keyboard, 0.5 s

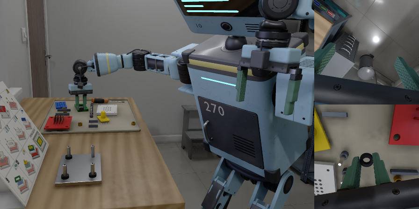R -370 426 1443, 0 100 0, -89 0 -46, 23. L 241 154 623, 0 100 0, 60 0 -80, 110. Base. Camera 491, 1 26 96, 100 -5 0

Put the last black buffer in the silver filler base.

R> d38 r14 s113 x8
